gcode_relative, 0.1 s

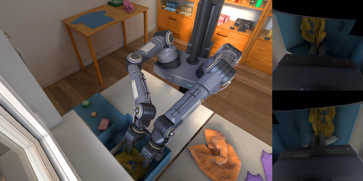R 740 -24 61, 49 -11 -87, 84 -19 50, 10. L 763 74 62, 49 -11 -86, -84 19 -50, 8. Base. Camera 977 216 814, -55 -41 -72, -54 84 -6

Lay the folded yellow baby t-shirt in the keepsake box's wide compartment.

T1 G91 G1 X-2.8 Y0.7 Z-3.7 A0.6 B1.1 C-0.4 S6.1
T2 G91 G1 X-3.2 Y0.2 Z-3.0 A0.0 B0.8 C0.0 S5.4
